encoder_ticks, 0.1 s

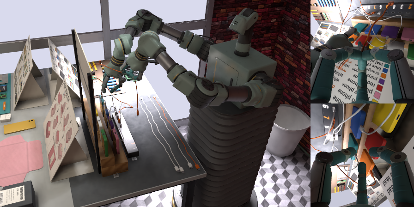R joints 119 43 -115 97 118 -92 105, 582 -289 256, 32 -13 -94, 84 -42 34, 30, tips 0 -23 146, 20 12 146, -20 11 146. L joints 104 1 -68 72 -113 100 150, 521 -159 389, 12 -51 -85, -24 82 -53, 0, tips 0 6 134, 7 -4 134, -6 -3 135. Torso joints 370. Base. Camera 1034 944 1116, -41 -70 -59, -87 49 3
3400,2540,743,3155,3390,1000,3248,30,0,-23,146,20,12,146,-20,11,146,3227,2063,1274,2868,763,3187,3757,0,0,6,134,7,-4,134,-6,-3,135,370,0,0,2048

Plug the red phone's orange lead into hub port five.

3413,2638,776,3308,3365,1008,3135,31,0,-24,146,20,12,146,-20,12,146,3228,2063,1274,2867,763,3188,3756,0,0,-1,129,-2,1,127,4,2,127,370,0,0,2048
